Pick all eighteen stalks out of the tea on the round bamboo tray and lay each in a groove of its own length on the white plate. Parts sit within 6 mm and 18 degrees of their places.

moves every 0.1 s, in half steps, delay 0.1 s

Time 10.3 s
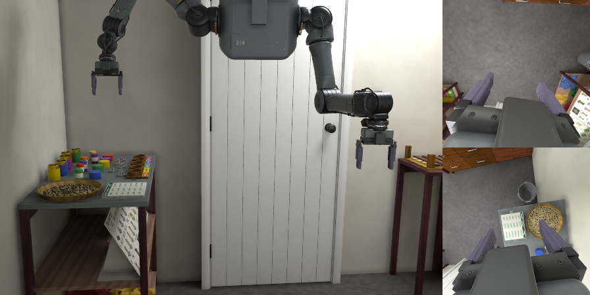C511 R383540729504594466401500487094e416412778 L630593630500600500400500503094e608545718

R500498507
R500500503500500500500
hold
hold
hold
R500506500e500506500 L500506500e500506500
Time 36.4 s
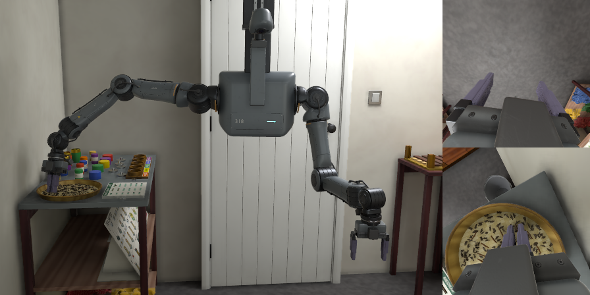C511 R321644722493594466402500519010e393536762 L630674630500600500400500503094e608626718

R500514500500494500500
R500514500
R500510500500500500490
R500506500
hold
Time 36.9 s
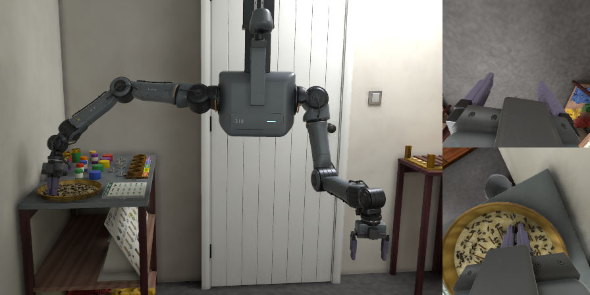C511 R321647722494594466401500516010e392539761 L630674630500600500400500503094e608626718

hold
hold
hold
R501500502
R506486501500498500500
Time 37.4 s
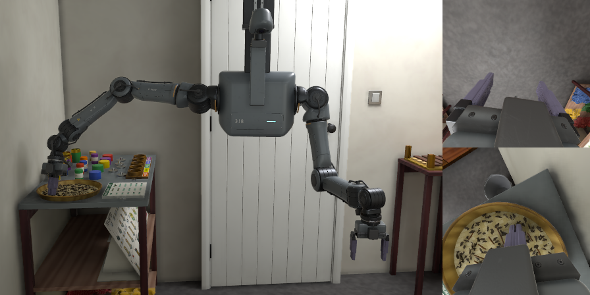C511 R321647722494594466401500516002e392539761 L630674630500600500400500503094e608626718

R511472502
R532464509500496500500
R556466516500494500500
R585476525500492500500
R607486528500490497500
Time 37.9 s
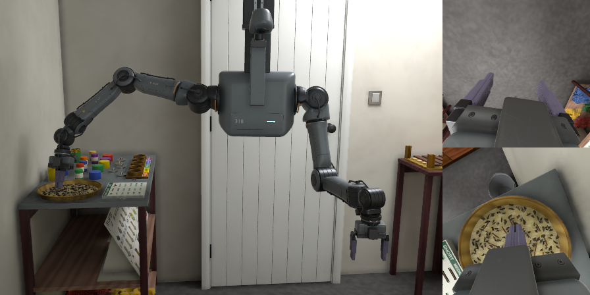C511 R331639724495594466401499513002e395528766 L630674630500600500400500503094e608626718

R616494529500492497500
R617498531499492498500
R617500531499490498500
R617502531499490498500
R614502530500492500500
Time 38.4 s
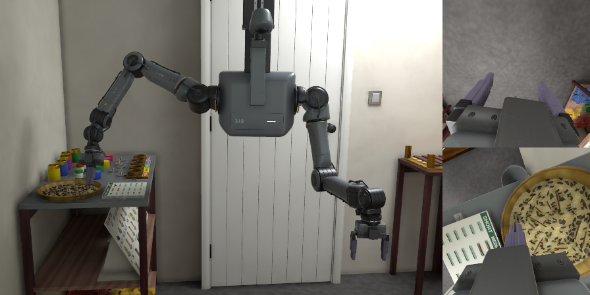C511 R362638733498594466400500504002e404512779 L630674631500600500400500503094e608626718

R613502529500492500500
R602508527500492497500
R584516523500492497500
R561524515500492500500
R540528510
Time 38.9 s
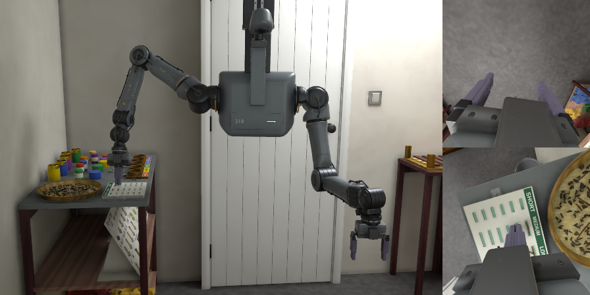C511 R389641741501594466400500497002e410504784 L630674630500600500400500503094e608626718

R521520505
hold
hold
hold
hold
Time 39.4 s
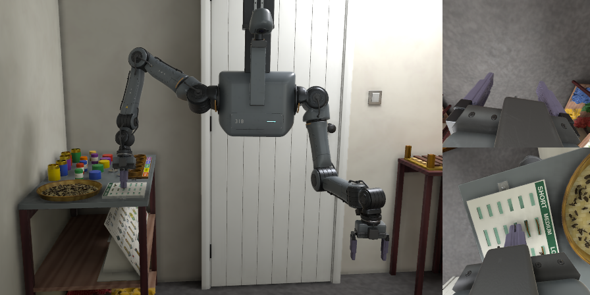C511 R393644741501594466400500496002e409506784 L630674630500600500400500503094e608626718

hold
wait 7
R498504501
R498508501500498500510
R498506501500498500508
hold
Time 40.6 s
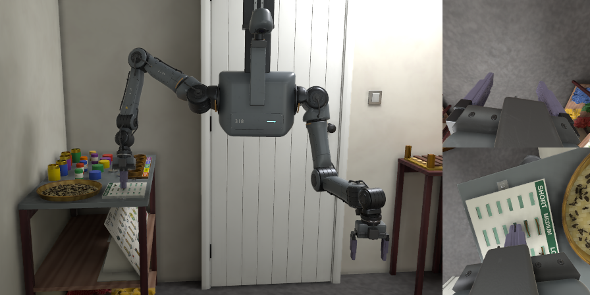C511 R393645742502594466400500495002e409507784 L630674630500600500400500503094e608626718

R500500500
R497498500500502500500
R488488501500510500500
R475476503500520500500
R454474504500528500500
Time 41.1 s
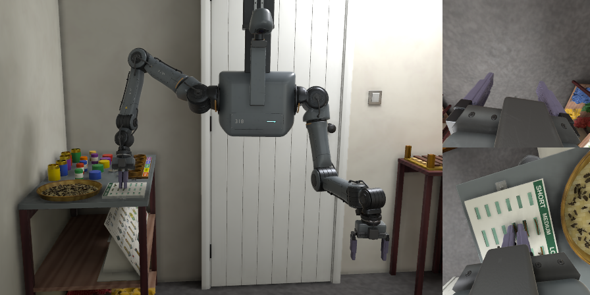C511 R392644742501594466400500498009e409507784 L630674630500600500400500503094e608626718

R433476507500532500500
R415482510500534500500
R404488511500536500500
R399494512500538500500
R401502513500538500500
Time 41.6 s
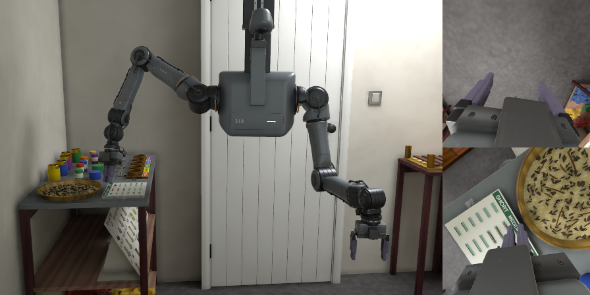C511 R372638744490594467404500528009e411506786 L630674630500600500400500503094e608626718

R412508512500536500500
R427516512500534500500
R446524507501530502500
R465530506501522502500
R484520502
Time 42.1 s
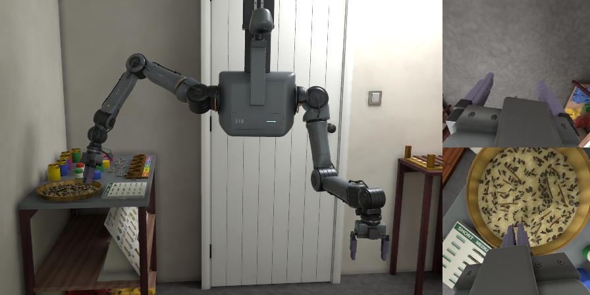C511 R350641747481594472419500558009e405514785 L630674630500600500400500503094e608626718

R496506501
hold
hold
R500500500500502500500
hold
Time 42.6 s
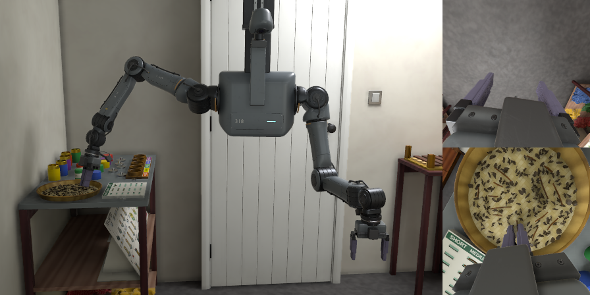C511 R348644747479594473421500562009e404517784 L630674630500600500400500503094e608626718

R500502500
R498508501500498500500
R500514503
R501512502
R500508500500500500491
